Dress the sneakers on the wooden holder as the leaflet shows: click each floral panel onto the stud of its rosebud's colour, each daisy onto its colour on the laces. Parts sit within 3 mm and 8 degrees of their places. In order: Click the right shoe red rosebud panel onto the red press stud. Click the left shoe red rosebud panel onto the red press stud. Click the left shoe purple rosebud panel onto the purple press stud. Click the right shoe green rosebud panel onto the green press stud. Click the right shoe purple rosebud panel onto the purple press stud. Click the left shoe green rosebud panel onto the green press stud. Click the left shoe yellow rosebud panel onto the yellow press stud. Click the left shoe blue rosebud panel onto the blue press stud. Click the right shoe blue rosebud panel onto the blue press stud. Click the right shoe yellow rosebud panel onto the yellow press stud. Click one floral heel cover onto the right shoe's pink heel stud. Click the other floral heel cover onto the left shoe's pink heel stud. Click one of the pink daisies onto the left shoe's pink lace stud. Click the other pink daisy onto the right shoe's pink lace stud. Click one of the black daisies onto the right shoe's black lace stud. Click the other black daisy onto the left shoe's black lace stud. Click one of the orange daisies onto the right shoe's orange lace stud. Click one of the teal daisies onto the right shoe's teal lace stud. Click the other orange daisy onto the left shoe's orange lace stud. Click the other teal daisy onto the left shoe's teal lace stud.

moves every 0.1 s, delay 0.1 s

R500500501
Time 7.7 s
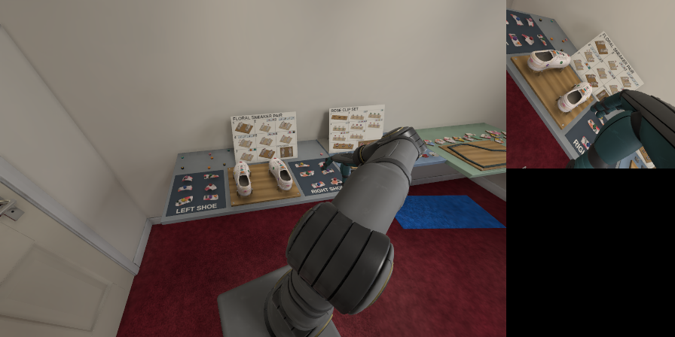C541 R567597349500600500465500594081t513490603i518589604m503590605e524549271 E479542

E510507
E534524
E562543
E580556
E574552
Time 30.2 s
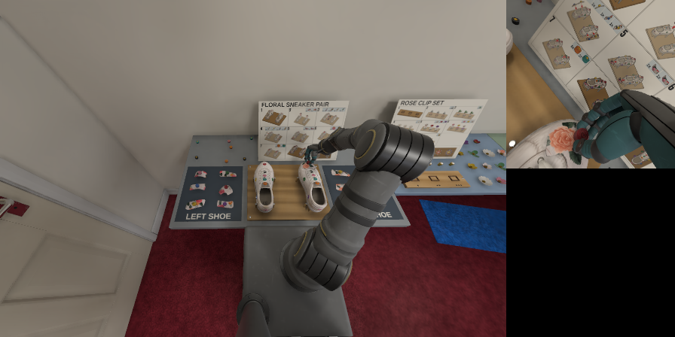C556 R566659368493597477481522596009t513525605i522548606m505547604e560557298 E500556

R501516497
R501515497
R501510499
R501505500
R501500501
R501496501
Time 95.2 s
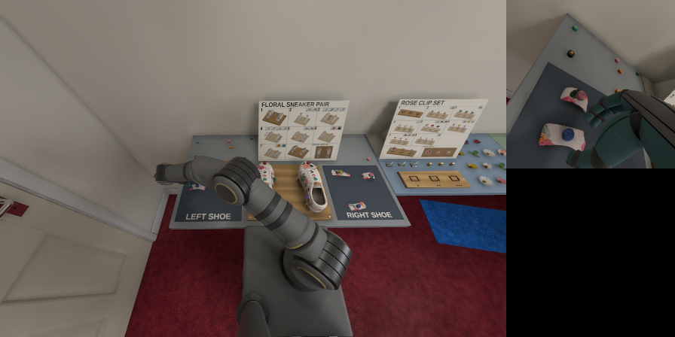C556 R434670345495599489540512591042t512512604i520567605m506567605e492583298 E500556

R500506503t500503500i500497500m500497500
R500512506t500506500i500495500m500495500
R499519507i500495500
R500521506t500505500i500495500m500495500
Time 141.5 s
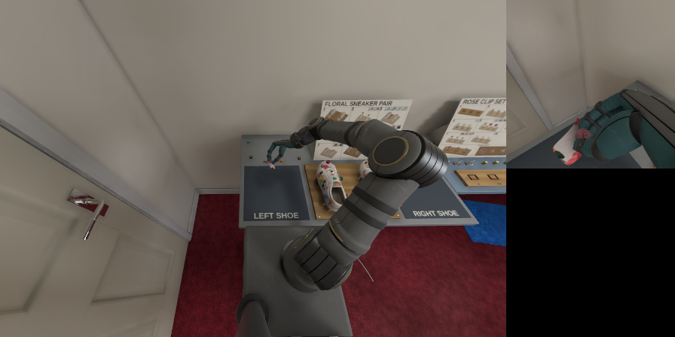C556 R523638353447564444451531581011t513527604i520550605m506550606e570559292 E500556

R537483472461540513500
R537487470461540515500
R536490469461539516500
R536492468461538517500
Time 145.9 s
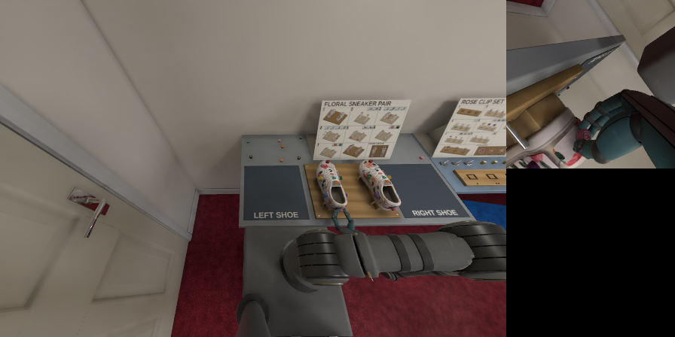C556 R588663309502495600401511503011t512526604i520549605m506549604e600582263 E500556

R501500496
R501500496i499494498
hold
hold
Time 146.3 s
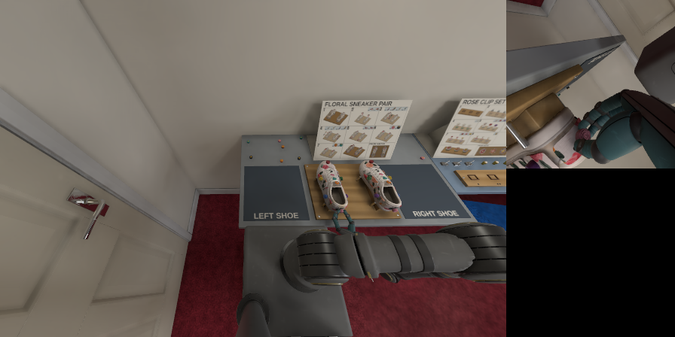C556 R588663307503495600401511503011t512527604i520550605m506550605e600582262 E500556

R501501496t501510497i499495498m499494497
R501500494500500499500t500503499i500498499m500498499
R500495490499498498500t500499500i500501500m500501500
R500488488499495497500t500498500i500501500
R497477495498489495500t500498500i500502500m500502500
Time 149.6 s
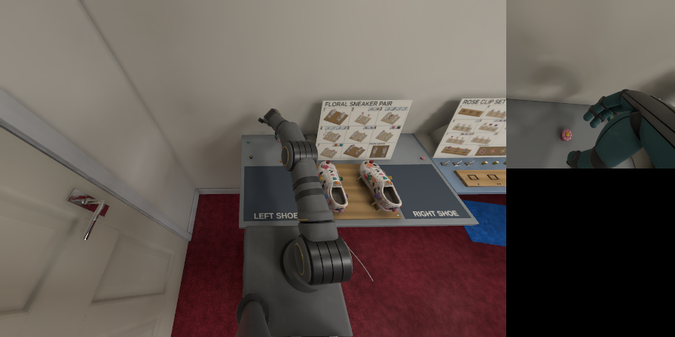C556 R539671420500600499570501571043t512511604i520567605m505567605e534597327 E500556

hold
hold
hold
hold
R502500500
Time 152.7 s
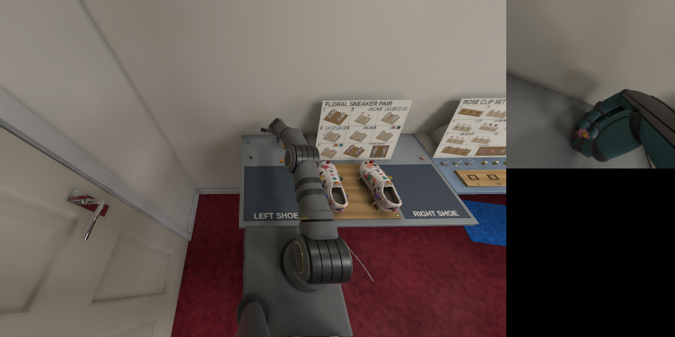C556 R540681422500600500553500585010t513527605i521549605m505549605e537602328 E500556

R500499500
hold
hold
R501489495499500500500
R504479488498499500500t500511497
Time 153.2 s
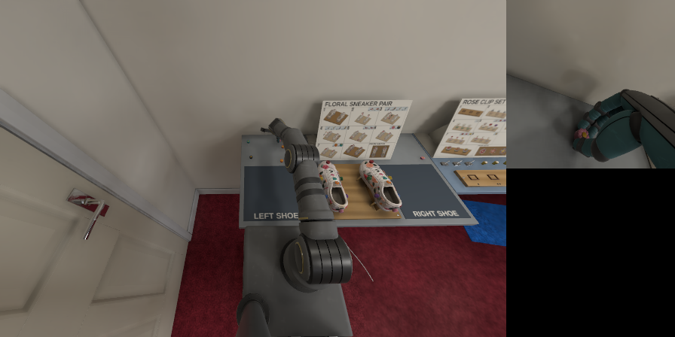C556 R540681423500600500553500585010t513527605i521549605m505549606e537601327 E500556

R513470475497499500500t500510497
R523469462496498501500m500495498
R534467449495498501500
R543466440493497501500
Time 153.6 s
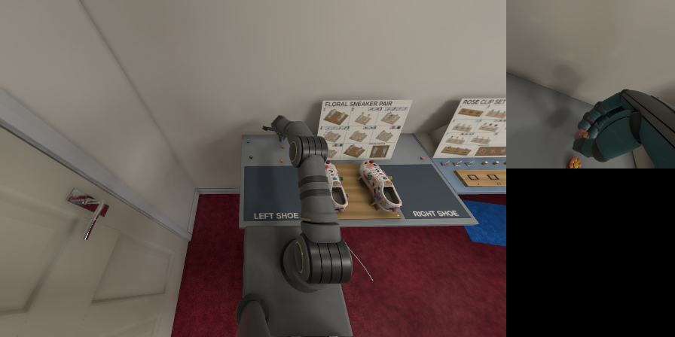C556 R543673416500600498552502585010t513527605i521549605m505549606e540588324 E500556

R547464435492497500500
R548464433491496500500
R548463433490496500500
R548463433490496501500e530460447
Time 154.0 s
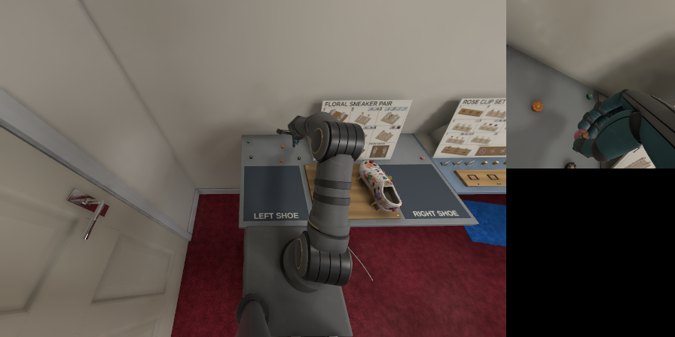C556 R559660392500599490548509587010t513527605i521549605m505549606e550563307 E500556

R548463434490496501500
R548464434490496501500
R548465434490496500500
R545470436491497500500
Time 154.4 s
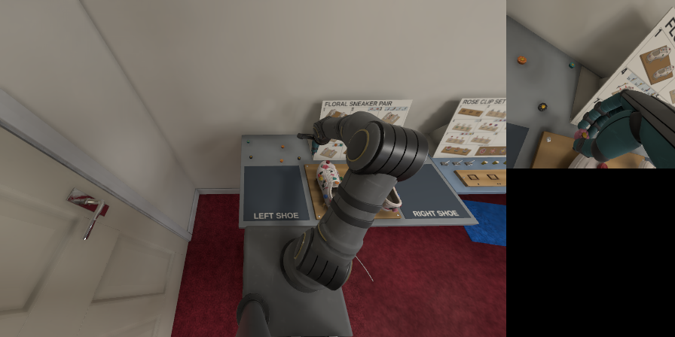C556 R575648370500598480544518588010t513527605i521549605m505549606e556552289 E500556

R537483448493498500500
R526499463
R515513479497499501500
R507519489
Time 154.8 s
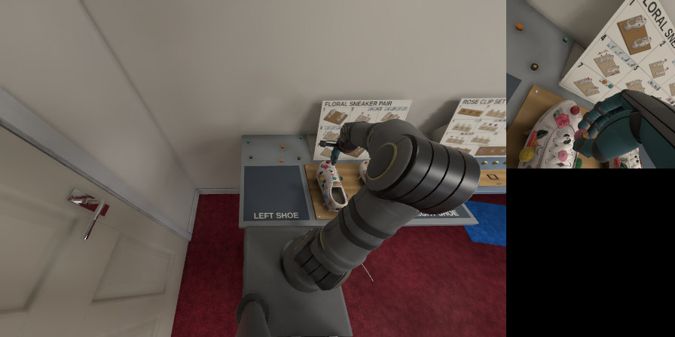C556 R587643353501596473542524588010t513527605i521549605m505549606e555548280 E500556

R503515495498499500500
R501508499
hold
hold
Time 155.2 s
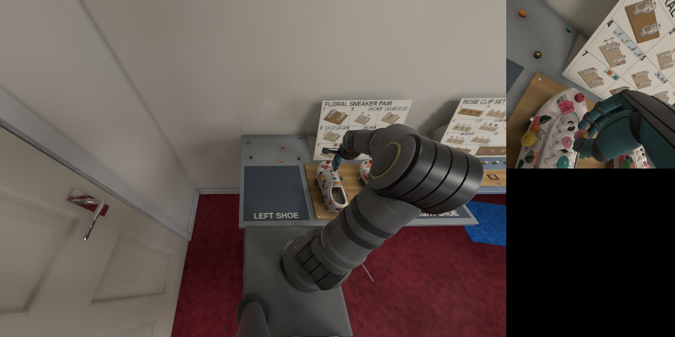C556 R588647351501596471541526587010t513527605i521549605m505549606e556549281 E500556

hold
R500507498500496502500
R500514496500492503500
R500516496
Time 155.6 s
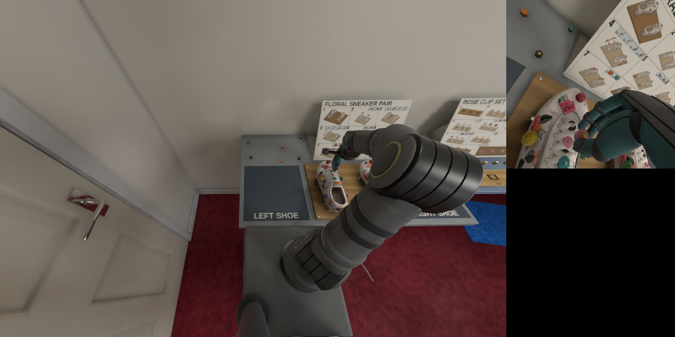C556 R588649350500596471537527589010t513527605i521549605m505549606e558549282 E500556

R500513497
R500509498
R500507498
R500505499
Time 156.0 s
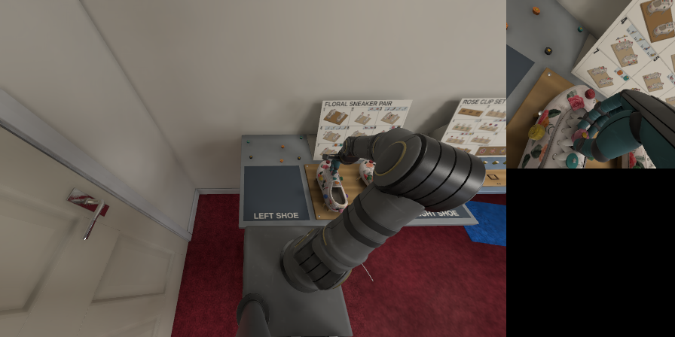C556 R588653349500596471534527590010t513527605i521549605m505549606e559550283 E500556

R500504499
R500503500500499500500
hold
hold
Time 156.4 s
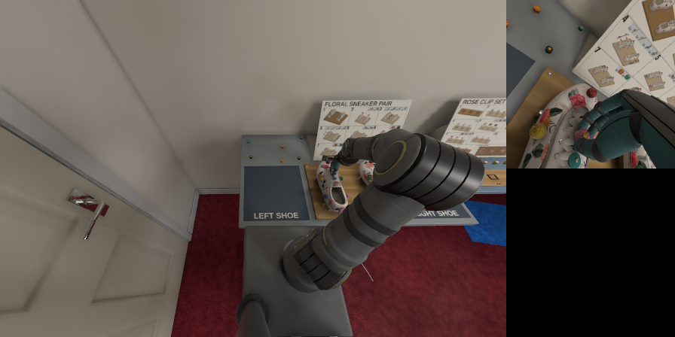C556 R588654349501596472534527590010t513526605i521549605m505549605e560550283 E500556

R500502499500500501500
hold
hold
hold
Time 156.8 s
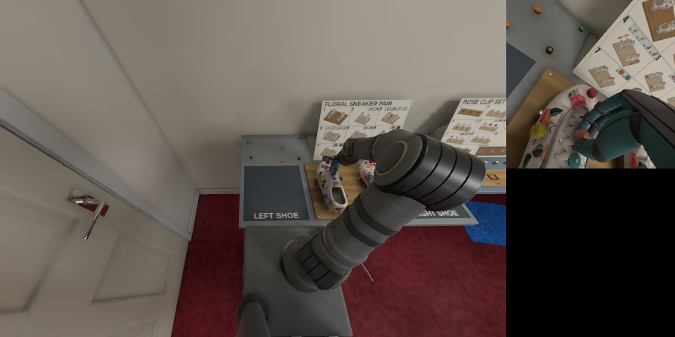C556 R588654349500596472533527590010t513526605i521549605m505549605e560550283 E500556

R500503499t502513496i498494498m500494497
R500504499t502519493i497491497m500491496
R500506499t503523491i497489496m499490495
R500507498
R500508498
R500508497
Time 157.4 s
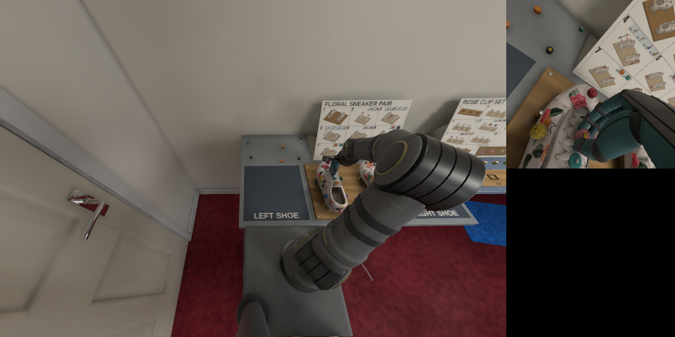C556 R588654349500596472533526591009t513527604i519548605m504548604e560551283 E500556

R500508498
hold
R500504499
R500500500
R500498501
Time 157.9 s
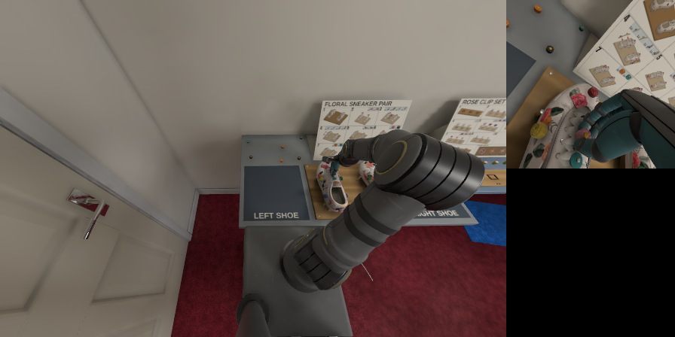C556 R588655349500596472533526591008t513527605i519548605m504547604e560551283 E500556

R500497501
R500497501
hold
hold
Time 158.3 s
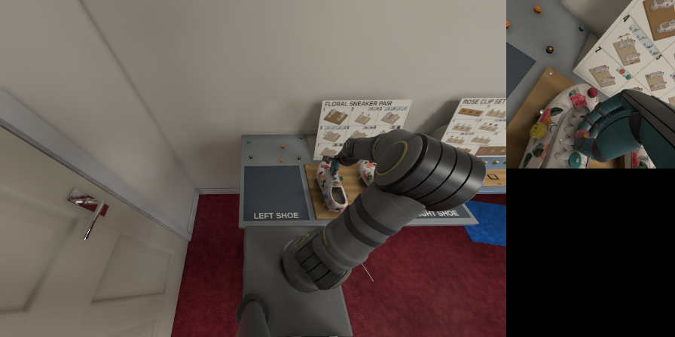C556 R588654349500596472533527590009t513527604i520549606m504548605e560550283 E500556

R500497502t501517494i499491497m501493497
R500494502t500506498i500497499m500498499
R500483505501499500500t500499500i500501500m500501500
R503472509503499500500t500499500i499501500
R514471517505499500500t500498500i499502500m500501499
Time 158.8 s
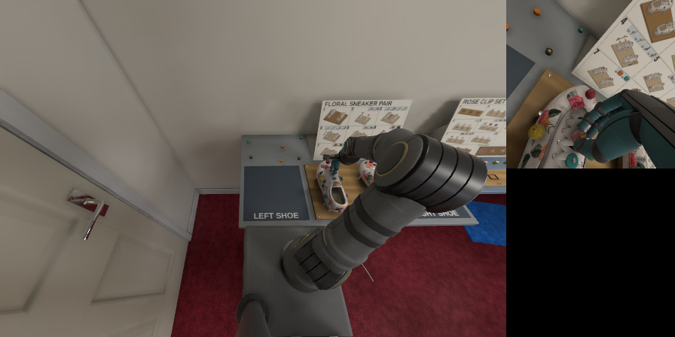C556 R588651350500596472533526591010t513527604i520549606m504549605e560550282 E500556

R525480523505499500500t500494500i500507500m500507500
R530489526504499500500t500489500i500512500m500513500
R528494523503499500500t500487500i500515500m501516501
R518497514
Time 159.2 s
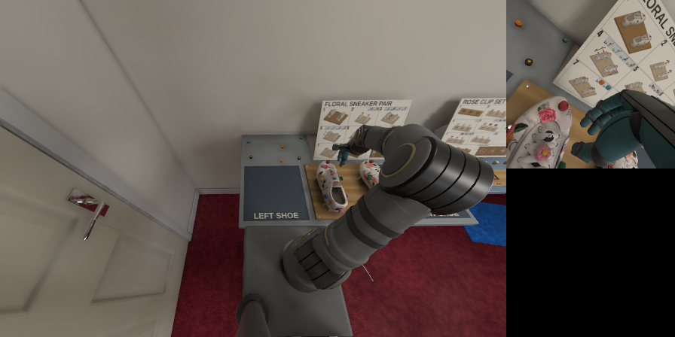C556 R596644358500597477532521592030t513518605i520560606m504560605e563552283 E500556

Rm501507500
R502499502
hold
hold
hold
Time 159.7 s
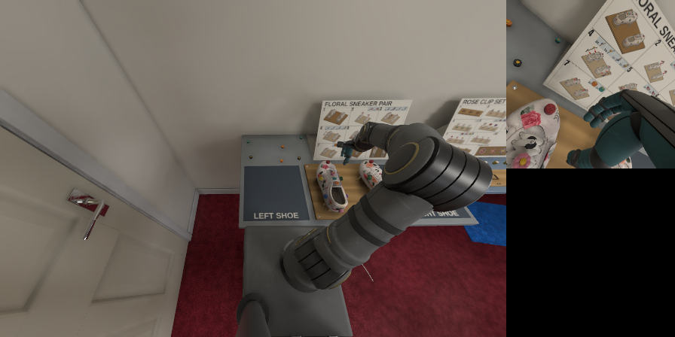C556 R599644360500598478532520593042t513512604i519567606m505567605e565553283 E500556

hold
hold
R500500501
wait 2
B500498500
B500491500
B500481500
R502501500 B500470500
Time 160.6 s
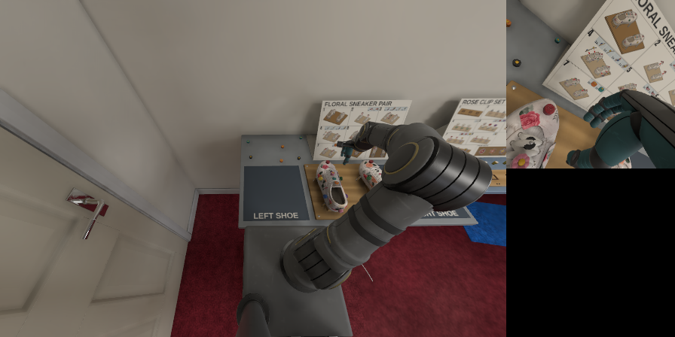C556 R599643360501598478532520593042t513512604i519567606m505567605e566552284 E500556

B500460500
B500451500
B501444501
B501437501
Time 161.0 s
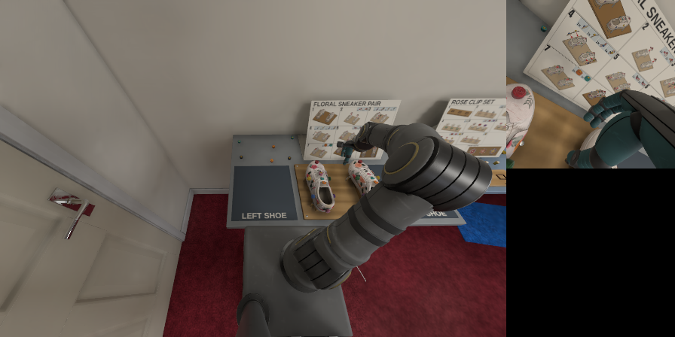C556 R599644360501598478532520593042t513512604i519567606m505567605e568553284 E500556

B501432501
B500428500
B500427500
B500427500
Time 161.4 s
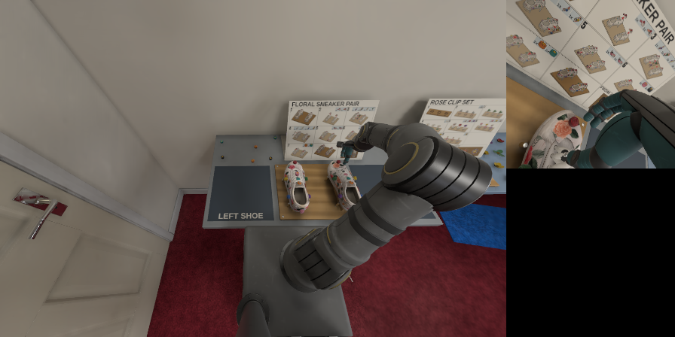C556 R599644360500598478532520593042t513512604i519567606m505567605e569553284 E500556

B501428501
B501430501
B500435501
B500442500
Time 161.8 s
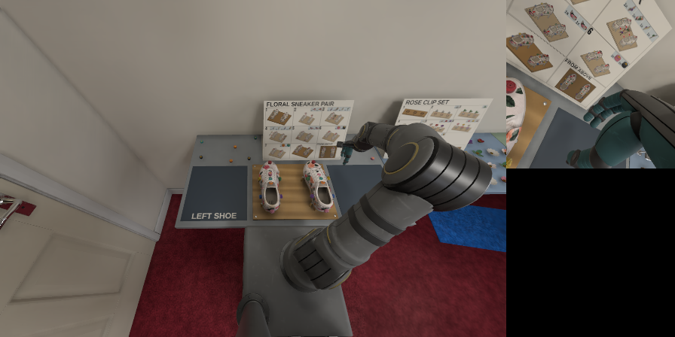C556 R598644360500598478532520593042t513512604i519567606m505567605e568553283 E500556

B500449500
B501457500
B500467500
B500477500
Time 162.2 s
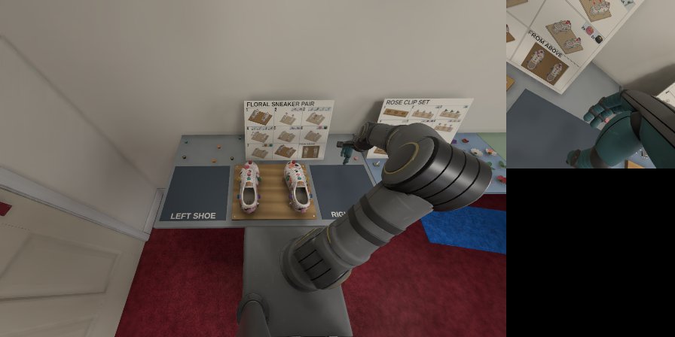C556 R598644360500598478531520593042t513512604i519567606m505567605e566553284 E500556

B500488500
hold
hold
hold
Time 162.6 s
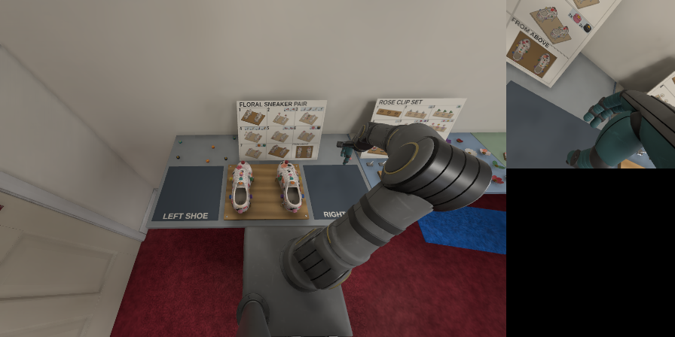C556 R598644360500598478532520593042t513512604i519567606m505567605e565553284 E500556

hold
R502501501
R507504506
R515508512
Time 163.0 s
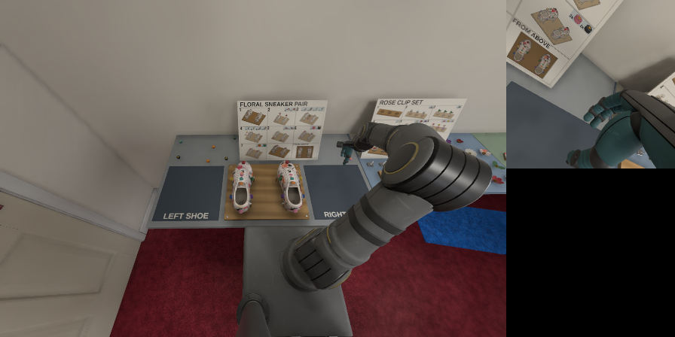C556 R599644360500598478532520593042t513512604i519567606m505567605e566553284 E500556

R528517522
R539526531501500500500
R547535537505498500500
R551539539510497500500
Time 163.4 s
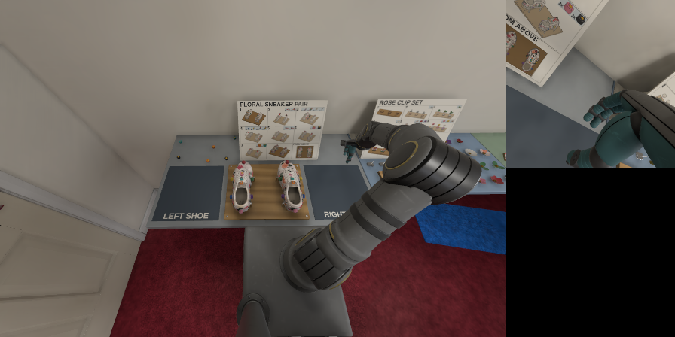C556 R608650368500598479531520593042t513512604i519567606m505567605e575562292 E500556

R553541539514496500500
R553539538516496500500
R545534532514496500500
R535529524511497500500
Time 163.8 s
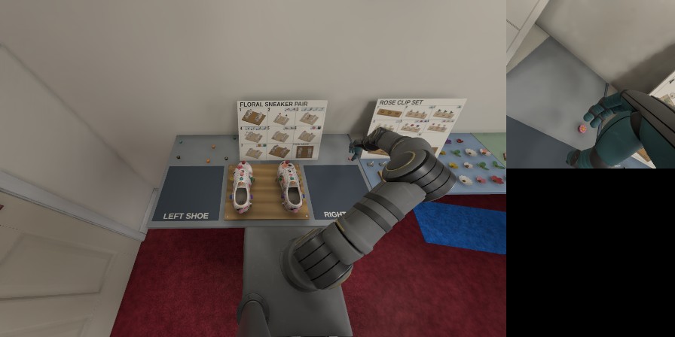C556 R625663381500600492527507596042t513512604i519567606m505567605e589583297 E500556

R521523514
R510519507
R503511503
hold
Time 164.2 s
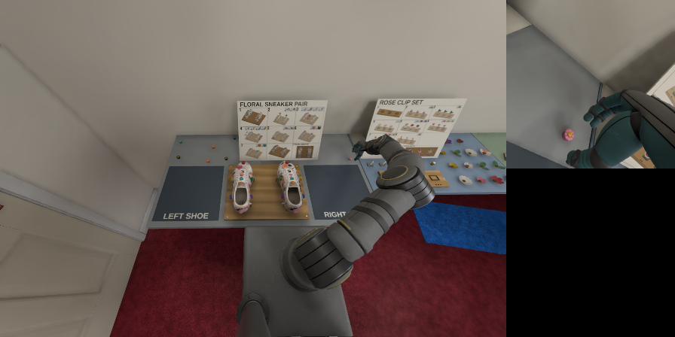C556 R632671386500600499525501597042t513512604i519567606m505567605e592593299 E500556

hold
R500500500
hold
R500501501500499500500t500504500i501497500m500497500
R500506505500492500500t500506500i501495500m500495500
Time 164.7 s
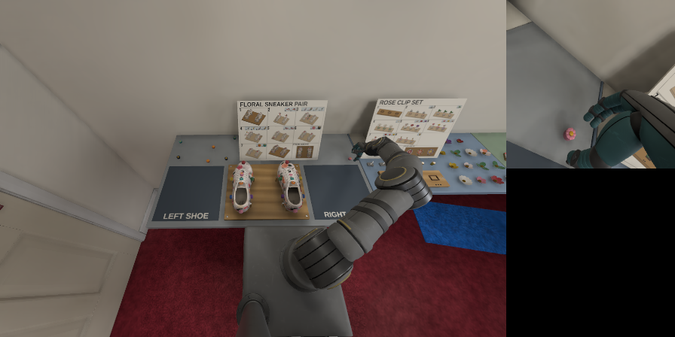C556 R633672386500600500525500597042t513512604i520566606m505567605e592593299 E500556

R500512508500485500500i500495500
R500518509500481500500t500505500i500494500m500495500
R500520508501482500500t500504500i500493500m500495500
R500519505501488500500t500504500i500494500m500495500
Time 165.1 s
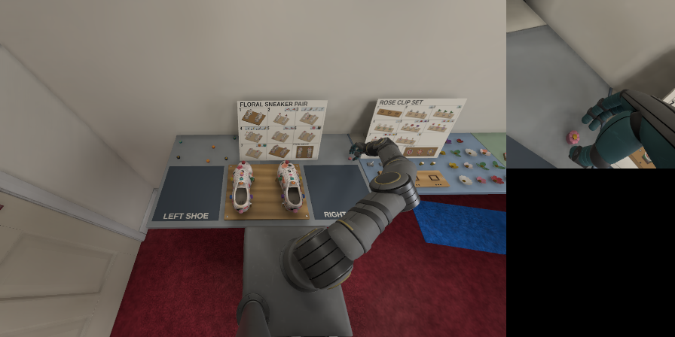C556 R632677389500600500506500600029t513518605i520559606m505560605e593605301 E500556

R500515502t500504500i500493500m500495500
R500509500t500504500i500493500m500495500
Rt500505500i500493500m500495500
Rt500505500i500493499m500495500
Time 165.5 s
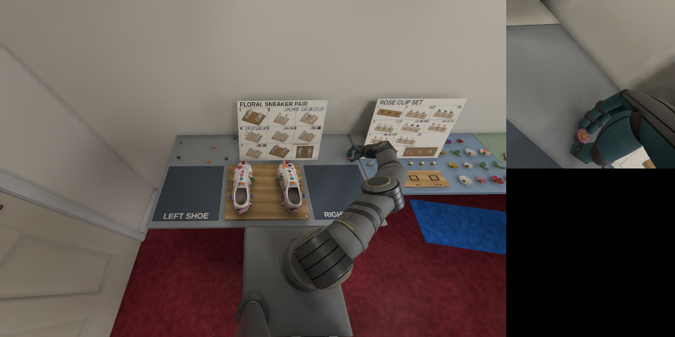C556 R633681390500600500501500600018t513523605i520551606m505554605e592610302 E500556

Rt500505500i500493499m500495500
Rt500500499i500497500m500495500
Ri499499500m500495500
Rt500500499m500495500
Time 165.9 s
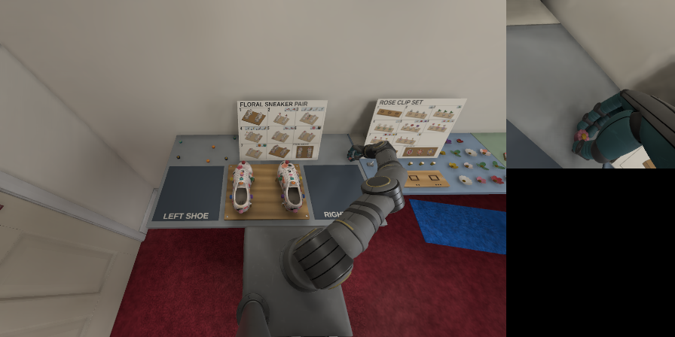C556 R633681390500600501501499600013t512523604i521548606m505549605e592610302 E500556

Rt500501500i499498499m500499500
Rt501506499i500495499m500499499
Rt501511498i499494498m500498498
Rt501513497i499493498m500496498
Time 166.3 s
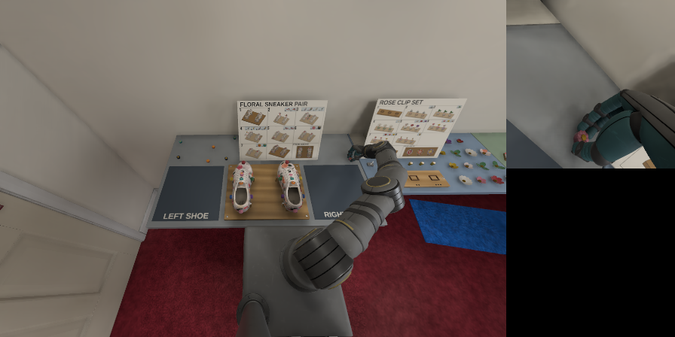C556 R633681390500600501501499600011t513524604i520547606m505548605e592610302 E500556

R499498500
R497489500499499500500t501511497
R492479498499498500500
R480472493498496500500t501510498
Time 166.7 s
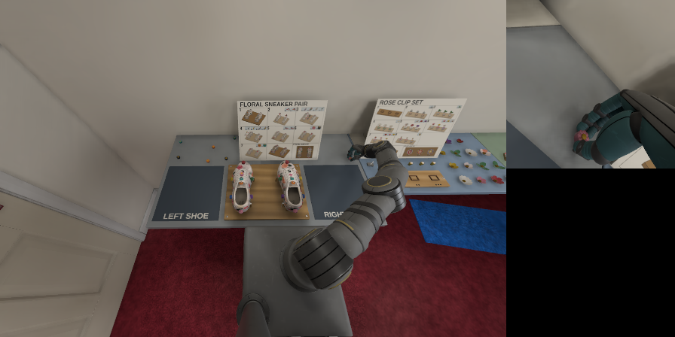C556 R632678390500600500500500600010t512525604i521547606m506548605e593607302 E500556

R466472487497495501500
R449473479496493501500t502509498
R436473473495491502500
R427471469494488502500e491442473
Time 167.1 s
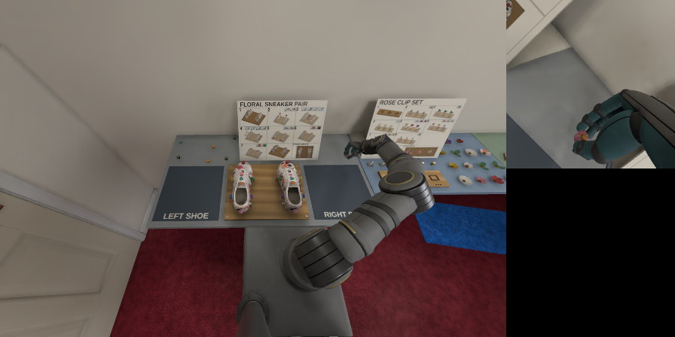C556 R617669384500600496493504600010t512525605i521547606m506548605e594589294 E500556

R424470468492487503500
R423469468492486503500
R423468468491485503500
R423468468491485503500
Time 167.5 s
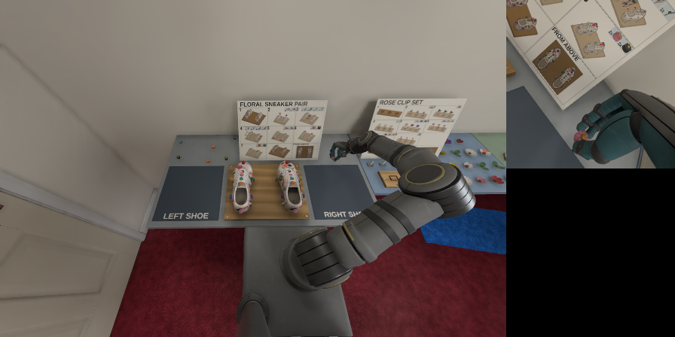C556 R592659373499599488478511597010t512524605i521547606m506548605e588571287 E500556

R423468469491485503500
R423468469492485503500
R423469469492486503500
R423470468493487503500
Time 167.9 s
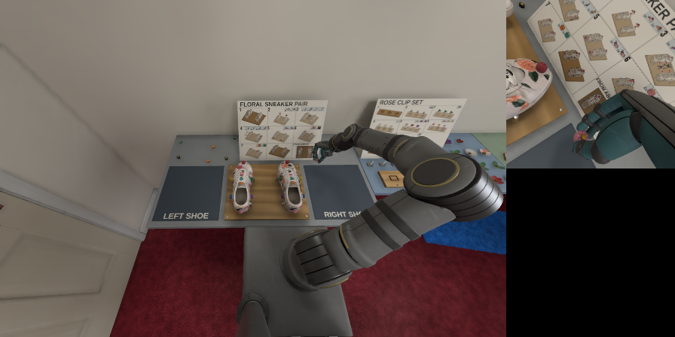C556 R566648362499598479461519590010t513524605i521547606m506548605e577559281 E500556

R426475469493488502500e470477486
R440487475495491502500
R458502482496494502500
R477513489497496502500
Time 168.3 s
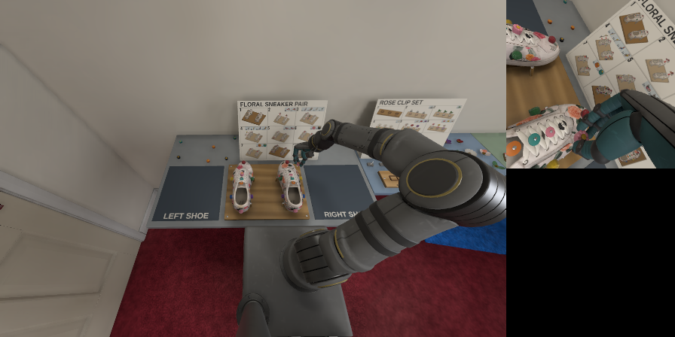C556 R545643353501596473451524584010t513524605i521547606m506548605e569552278 E500556

R488518494
R495514497
R499508500
hold
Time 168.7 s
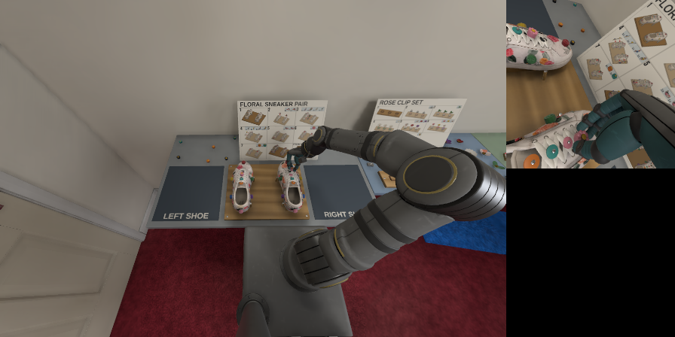C556 R542648351500596471449525583010t513524605i521547606m506548605e570554280 E500556

hold
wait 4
R501499500
hold
hold
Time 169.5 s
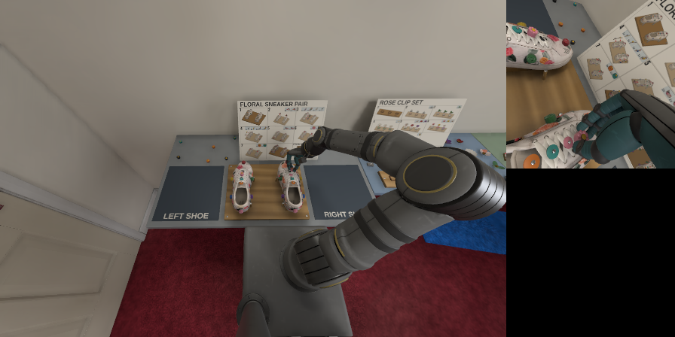C556 R542648351500596471449525583010t513524605i521547606m506548605e570554280 E500556

hold
R500507500500504499500
R500514499500507497500
R499516498500507497500
R500513498
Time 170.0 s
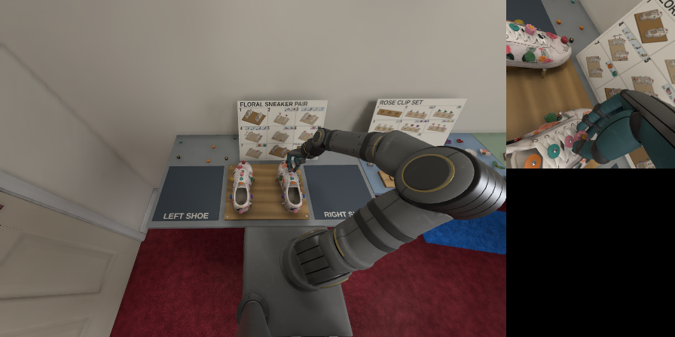C556 R542650351500596471454526585010t513524605i521547606m506548605e568553281 E500556

R500509498
R501507499
R500505499
R500504499
